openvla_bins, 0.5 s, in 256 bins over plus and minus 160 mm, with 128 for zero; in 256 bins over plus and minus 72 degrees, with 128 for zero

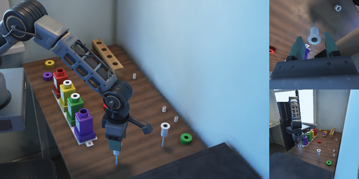R -55 165 1156, -4 79 62, -23 59 -77, 50. Base. Camera 1728, 5 -79 -62

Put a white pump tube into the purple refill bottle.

127 133 132 128 128 128 70 128 128 128
